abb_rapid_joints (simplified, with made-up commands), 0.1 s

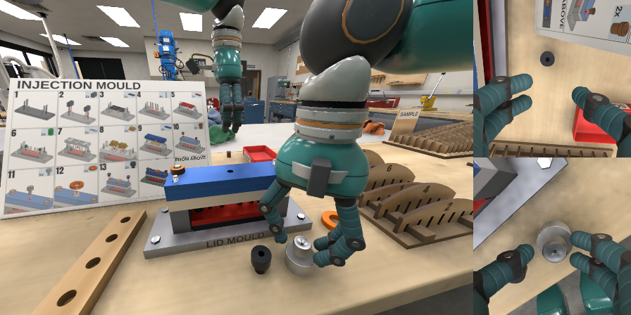R joints 81 42 -74 113 -100 86 16, 369 -56 894, 1 1 -100, -31 -95 -1, 34, tips 0 -26 145, 12 25 147, -12 25 147. L joints 102 33 -79 58 -81 90 68, 574 79 1016, 0 1 -100, 93 38 1, 37, tips 0 28 145, 12 -26 146, -12 -27 147. Torso joints 485. Base. Head 7 22. Camera 200 11 1080, 92 11 -37, 12 -99 0
T_ROB_R: MoveAbsJ [80.9,42.0,-73.8,113.1,-99.6,86.4,15.5], v10, fine, tool0;
T_ROB_R: g_MoveTo 33.7;
T_ROB_R: Set_thumb [0.0,-26.0,145.3];
T_ROB_R: Set_index [11.5,25.0,147.1];
T_ROB_R: Set_middle [-11.5,24.6,146.9];
T_ROB_L: MoveAbsJ [101.8,32.6,-79.4,57.6,-81.0,90.5,67.9], v10, fine, tool0;
T_ROB_L: g_MoveTo 37.3;
T_ROB_L: Set_thumb [0.0,27.7,145.4];
T_ROB_L: Set_index [11.5,-26.3,146.1];
T_ROB_L: Set_middle [-11.5,-27.1,146.5];
Set_torso [484.9];
Set_base [0.0,0.0,0.0];
Set_head [7.0,21.5];

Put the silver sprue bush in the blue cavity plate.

T_ROB_R: g_MoveTo 23.6;
T_ROB_R: Set_thumb [0.0,-21.0,145.3];
T_ROB_R: Set_index [11.5,19.0,146.1];
T_ROB_R: Set_middle [-11.5,18.6,145.9];
T_ROB_L: g_MoveTo 37.5;
T_ROB_L: Set_thumb [0.0,28.3,145.4];
T_ROB_L: Set_index [11.5,-26.4,146.0];
T_ROB_L: Set_middle [-11.5,-27.2,146.5];
Set_base [0.0,0.1,0.0];
Set_head [7.0,21.6];
